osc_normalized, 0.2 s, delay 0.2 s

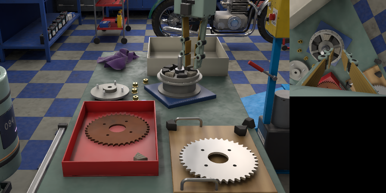R 752 181 144, -1 0 -100, 77 -64 0, 33. Camera 635 -1069 561, -4 91 -41, 100 4 -1

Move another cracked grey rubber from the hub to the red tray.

[0.002, -0.002, -0.041, 0.000, 0.000, 0.000, 0.63]
